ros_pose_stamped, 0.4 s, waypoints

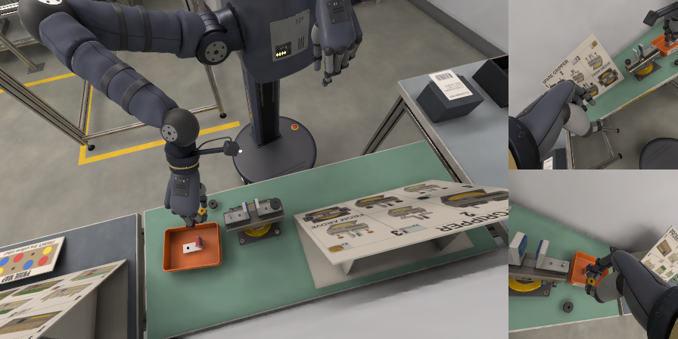R 458 -424 123, 0 0 -100, 83 -56 0, 12, tips 15 33 124, 23 59 125, 6 61 125, -10 42 57, -22 41 51. L 353 -55 294, 0 0 -100, -98 20 0, 19, tips 15 -23 124, 15 -71 125, 7 -43 74, -10 -41 66, -22 -39 59. Camera 677 -334 668, -43 12 -90, 42 90 -8
right_pose: {position: {x: 0.4582, y: -0.4241, z: 0.1226}, orientation: {x: -0.883, y: -0.469, z: 0.002, w: 0.000}}
right_gripper: {position: 0.0120}
right_thumb: {thumb_x: 0.0153, thumb_y: 0.0332, thumb_z: 0.1239}
right_index: {index_x: 0.0234, index_y: 0.0592, index_z: 0.1250}
right_middle: {middle_x: 0.0064, middle_y: 0.0613, middle_z: 0.1251}
right_ring: {ring_x: -0.0098, ring_y: 0.0417, ring_z: 0.0566}
right_little: {little_x: -0.0217, little_y: 0.0410, little_z: 0.0514}
left_pose: {position: {x: 0.3530, y: -0.0552, z: 0.2935}, orientation: {x: 0.632, y: -0.775, z: 0.000, w: 0.001}}
left_gripper: {position: 0.0192}
left_thumb: {thumb_x: 0.0148, thumb_y: -0.0230, thumb_z: 0.1239}
left_index: {index_x: 0.0149, index_y: -0.0709, index_z: 0.1251}
left_middle: {middle_x: 0.0067, middle_y: -0.0434, middle_z: 0.0738}
left_ring: {ring_x: -0.0100, ring_y: -0.0405, ring_z: 0.0659}
left_little: {little_x: -0.0216, little_y: -0.0394, little_z: 0.0592}

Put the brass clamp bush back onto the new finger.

right_pose: {position: {x: 0.4904, y: -0.3859, z: 0.1503}, orientation: {x: -0.805, y: -0.593, z: 0.001, w: -0.001}}
right_gripper: {position: 0.0000}
right_thumb: {thumb_x: 0.0163, thumb_y: 0.0423, thumb_z: 0.1213}
right_index: {index_x: 0.0226, index_y: 0.0547, index_z: 0.1234}
right_middle: {middle_x: 0.0062, middle_y: 0.0565, middle_z: 0.1233}
right_ring: {ring_x: -0.0106, ring_y: 0.0424, ring_z: 0.0559}
right_little: {little_x: -0.0208, little_y: 0.0398, little_z: 0.0523}
left_pose: {position: {x: 0.3534, y: -0.0555, z: 0.2936}, orientation: {x: 0.632, y: -0.775, z: 0.000, w: 0.001}}
left_gripper: {position: 0.0194}
left_thumb: {thumb_x: 0.0150, thumb_y: -0.0231, thumb_z: 0.1239}
left_index: {index_x: 0.0149, index_y: -0.0707, index_z: 0.1251}
left_middle: {middle_x: 0.0066, middle_y: -0.0432, middle_z: 0.0734}
left_ring: {ring_x: -0.0101, ring_y: -0.0406, ring_z: 0.0660}
left_little: {little_x: -0.0214, little_y: -0.0394, little_z: 0.0592}
